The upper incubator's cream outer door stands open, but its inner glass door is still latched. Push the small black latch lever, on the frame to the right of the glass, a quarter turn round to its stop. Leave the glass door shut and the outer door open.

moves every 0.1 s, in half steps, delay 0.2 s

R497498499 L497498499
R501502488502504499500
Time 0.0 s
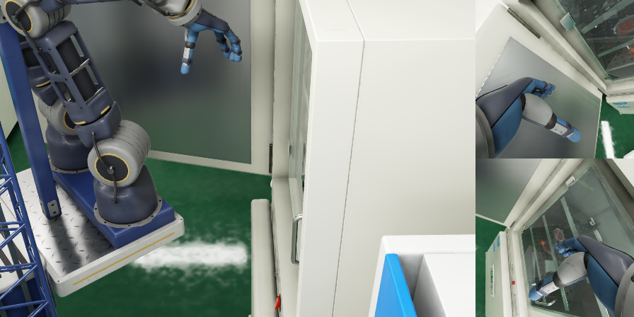C535 R484614491500600500579500562081t513490603i518589604m503590605r489590602e403595515 L467604573500600500422500438081t513510603i518411604m503411605r489410602e373593549

R507508470503508496500
R514514444504514496500
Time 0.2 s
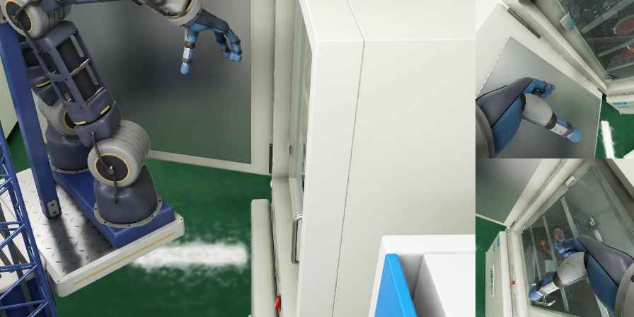C535 R485614491501600500579499561081t513490603i518589604m503590605r489590602e403595515 L467604573500600500422500438081t513510603i518411604m503411605r489410602e373593549

R523518421507520492500
R528524408509524491500
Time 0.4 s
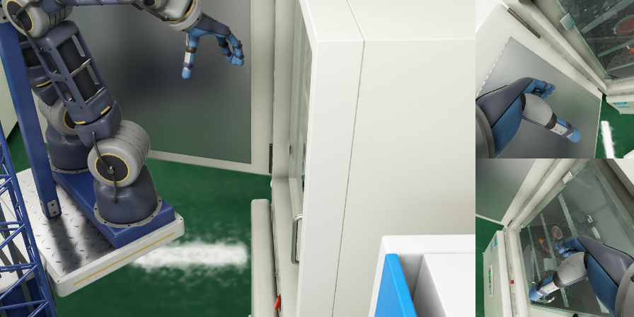C535 R486616485502600502582497557081t513490603i518589604m503590605r489590602e405594514 L467604573500600500422500438081t513510603i518411604m503411605r489410602e373593549

R530526403508526489500
R531528400508528489500
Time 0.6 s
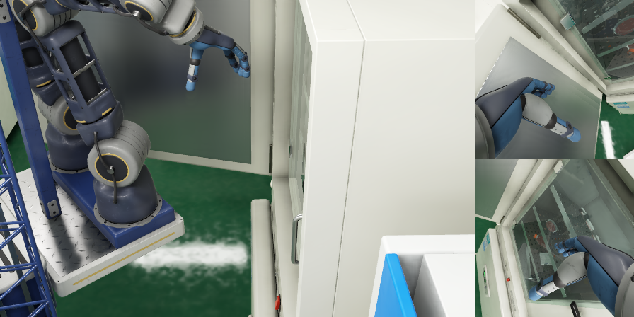C535 R490618476506600505586492550081t513490603i518589604m503590605r489590602e410593512 L467604573500600500422500438081t513510603i518411604m503411605r489410602e373593549

R532528399508528489500
R533530401509528491500
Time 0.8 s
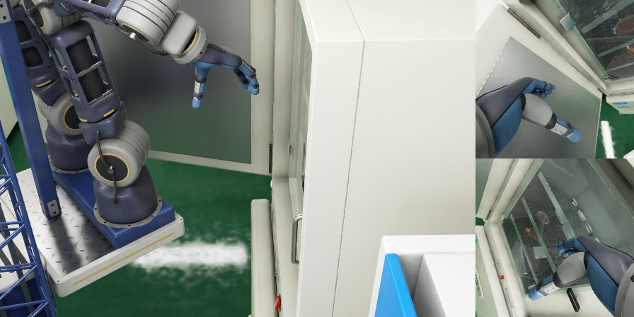C535 R493621465510599508591487540081t513490603i518589604m503590605r489590602e417591510 L467604573500600500422500438081t513510603i518411604m503411605r489410602e373593549

R534530403509526491500
R537532403508526489500
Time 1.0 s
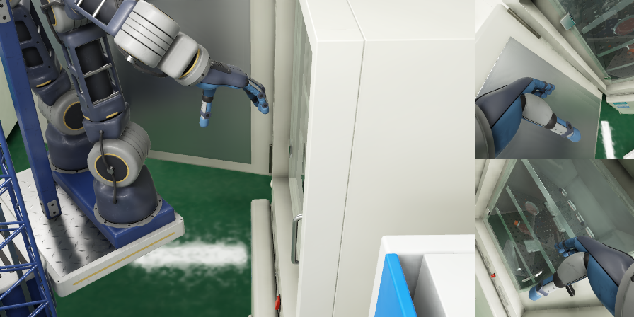C535 R497625455515598510594483530081t513490603i518589604m503590605r489590602e427590508 L467604573500600500422500438081t513510603i518411604m503411605r489410602e373593549

R537534403508528489500
R536534411508526489500
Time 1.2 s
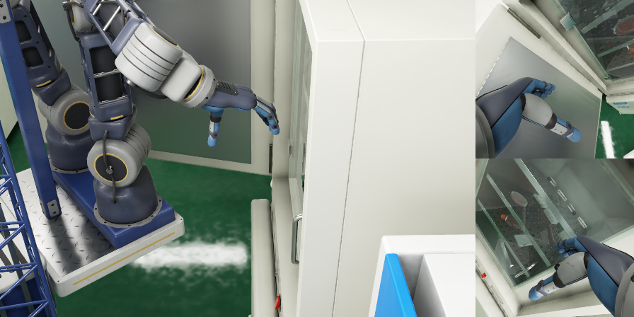C535 R501628444519597512596479521081t513490603i518589604m503590605r489590602e439591505 L467604573500600500422500438081t513510603i518411604m503411605r489410602e373593549

R534536420507524492500e569522455
R531534433505522493500e549520460
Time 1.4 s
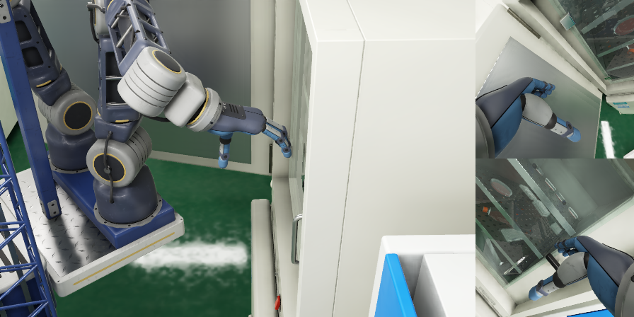C535 R506632435524596513596475510081t513490603i518589604m503590605r489590602e450593501 L467604573500600500422500438081t513510603i518411604m503411605r489410602e373593549

R525532447505518493500
R522528467504512494500
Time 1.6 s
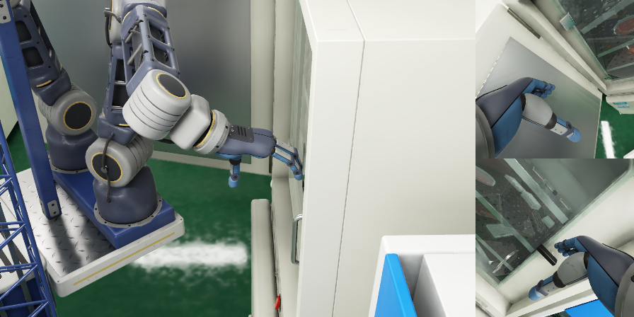C535 R509635429526596513596473504081t513490603i518589604m503590605r489590602e453594498 L467604573500600500422500438081t513510603i518411604m503411605r489410602e373593549

R513522482503508496500
R506514495
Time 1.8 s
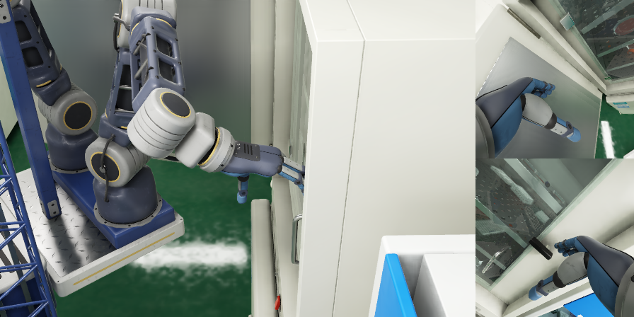C535 R512639423530594513595470496081t513490603i518589604m503590605r489590602e459597494 L467604573500600500422500438081t513510603i518411604m503411605r489410602e373593549

R502506499500502500500
R498500501
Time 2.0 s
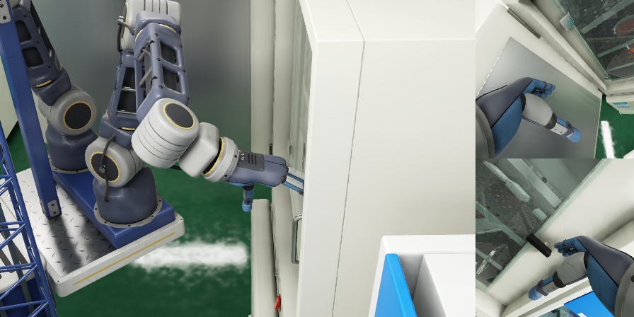C535 R513641422531594513595470495081t513490603i518589604m503590605r489590602e459598493 L467604573500600500422500438081t513510603i518411604m503411605r489410602e373593549

hold
hold
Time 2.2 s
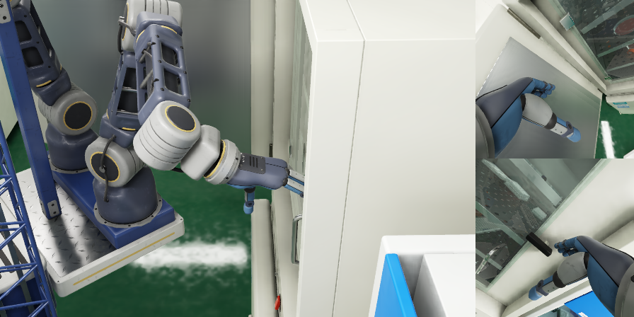C535 R513641422531594513595470494081t513490603i518589604m503590605r489590602e459598493 L467604573500600500422500438081t513510603i518411604m503411605r489410602e373593549

hold
hold
R496496500
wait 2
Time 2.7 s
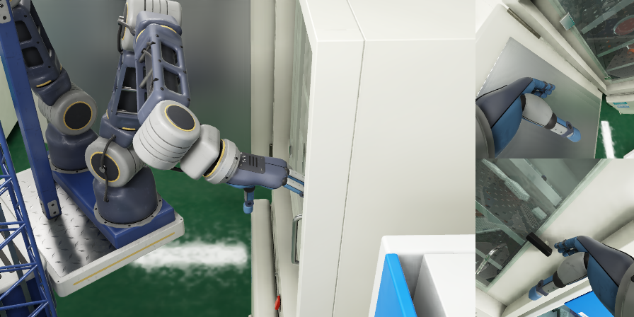C535 R513641422531594513595470494081t513490603i518589604m503590605r489590602e459598493 L467604573500600500422500438081t513510603i518411604m503411605r489410602e373593549

hold
R506512499
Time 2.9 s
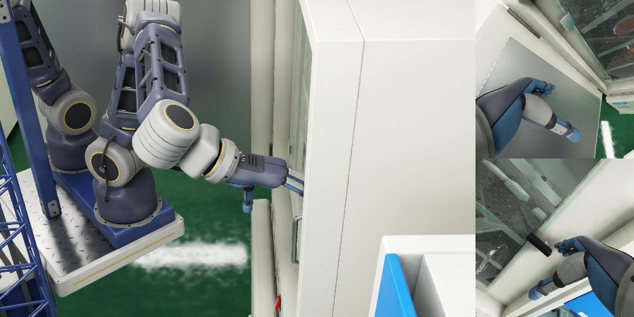C535 R513640422531594513595470494081t513490603i518589604m503590605r489590602e459597493 L467604573500600500422500438081t513510603i518411604m503411605r489410602e373593549

R513524498
R507528496502500499500
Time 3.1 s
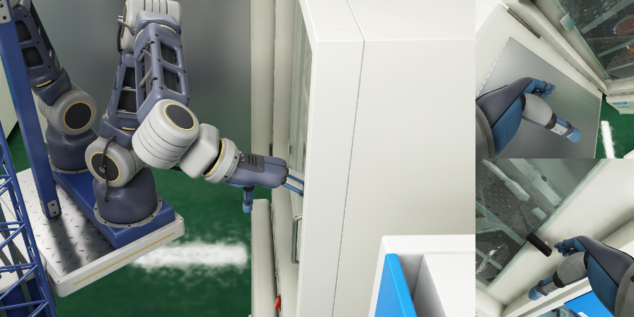C535 R513641422531594513595470494081t513490603i518589604m503590605r489590602e460598493 L467604573500600500422500438081t513510603i518411604m503411605r489410602e373593549

R500526496504502500500
R497526495511500499500
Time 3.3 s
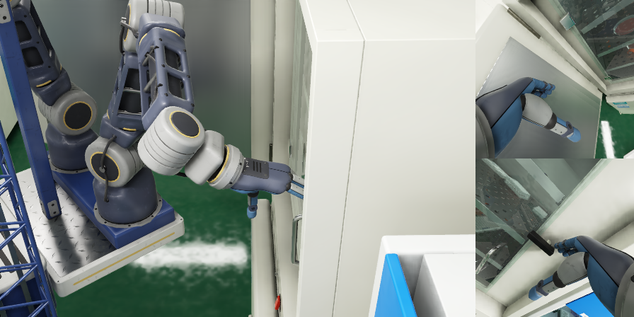C535 R515645422531594513595470494081t513490603i518589604m503590605r489590602e461598492 L467604573500600500422500438081t513510603i518411604m503411605r489410602e373593549

R498528496516500501500
R499532503521500501500
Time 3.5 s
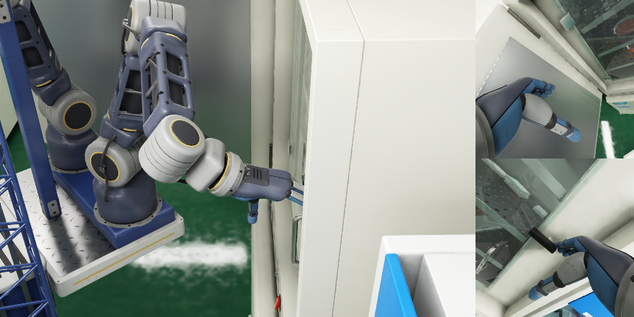C535 R515647422532593516595469493081t513490603i518591603m503590605r489590602e462599491 L467604573500600500422500438081t513510603i518411604m503411605r489410602e373593549

R500532509523500502500i499496501
R499526516524500504500i500496502
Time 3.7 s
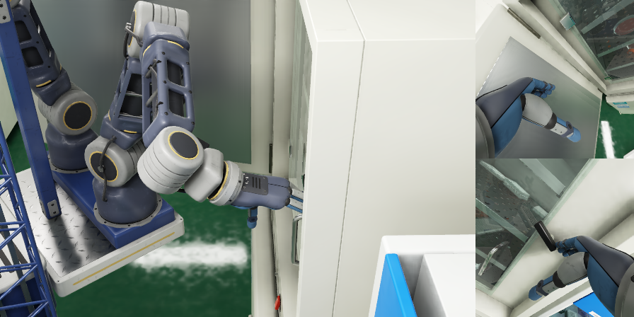C535 R515649422532592523595469491081t513490603i518592603m503590605r489590602e464600489 L467604573500600500422500438081t513510603i518411604m503411605r489410602e373593549

R500520522524498504500i500494502
R501514524523498502500
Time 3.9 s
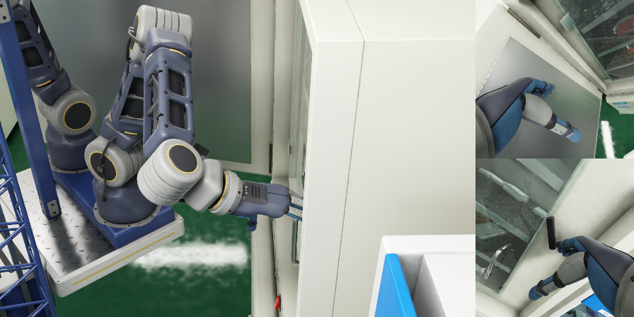C535 R515652423532590530595470488081t513490603i517593603m503590605r489590602e465601487 L467604573500600500422500438081t513510603i518411604m503411605r489410602e373593549

R501510524521498501500i502493503
R500506522514498502500i503493503
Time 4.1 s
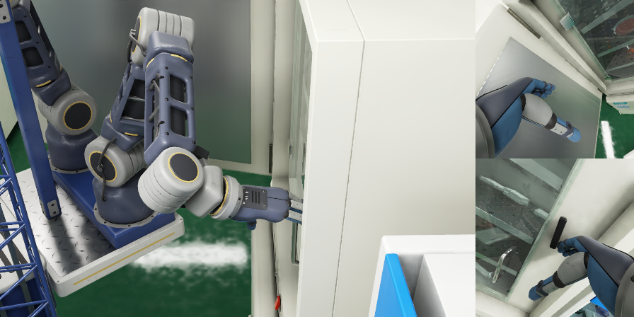C535 R515653425532587538595471485081t513490603i515592603m503590605r489590602e465602486 L467604573500600500422500438081t513510603i518411604m503411605r489410602e373593549

R502506521i504491504 L498500501
Ri505489505
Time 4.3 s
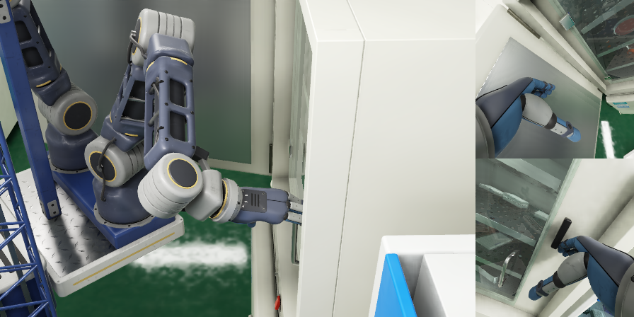C535 R514653427533584542594472482081t513490603i513594602m503590605r489590602e465602486 L467604573500600500422500438081t513510603i518411604m503411605r489410602e373593549

Ri507488505
Ri508487505
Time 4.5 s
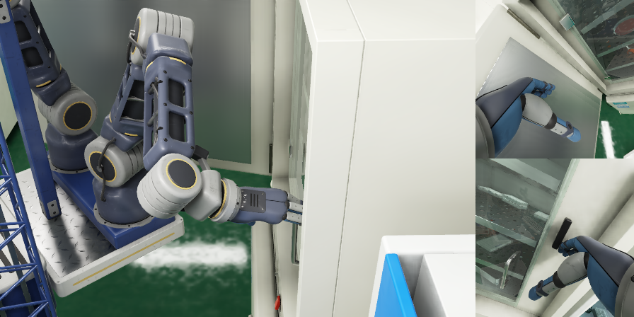C535 R514653427534584543594472481081t513490603i511594601m502590605r489590602e465602486 L467604573500600500422500438081t513510603i518411604m503411605r489410602e373593549

R503506514502492504500i508486505
Ri509485506
Ri510485506
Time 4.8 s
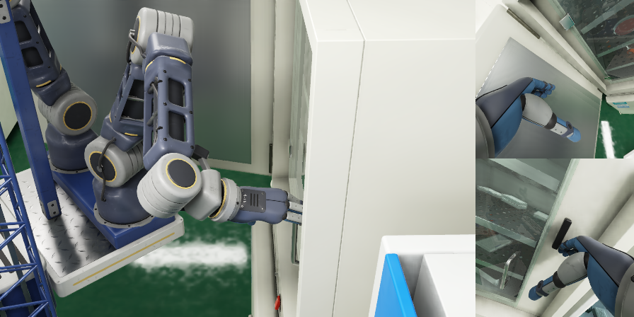C535 R514653427534584543594472481081t513490603i511593602m502590605r489590602e465602487 L467604573500600500422500438081t513510603i518411604m503411605r489410602e373593549

R502506513499492503500i510484506
R501502497490492503500i510484506
R497498481481492503500i510483506
